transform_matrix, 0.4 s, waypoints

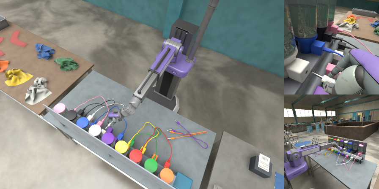R 873 -80 157, 51 2 -86, 5 -100 1, 0, tips 17 37 123, 16 62 122, 7 32 69, -8 28 64, -17 31 56. Base. Camera 1188 343 1309, -50 -26 -83, -54 84 6
matrix: 0.859 0.048 0.510 0.873 0.045 -0.999 0.018 -0.080 0.510 0.007 -0.860 0.157; gripper: 0.000; thumb: 0.017 0.037 0.123; index: 0.016 0.062 0.122; middle: 0.007 0.032 0.069; ring: -0.008 0.028 0.064; little: -0.017 0.031 0.056
base: 0.000 0.000 0.000

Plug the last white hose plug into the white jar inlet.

matrix: 0.874 0.048 0.484 0.891 0.045 -0.999 0.017 -0.077 0.484 0.007 -0.875 0.156; gripper: 0.001; thumb: 0.018 0.056 0.115; index: 0.018 0.047 0.118; ring: -0.008 0.028 0.063; little: -0.016 0.031 0.057
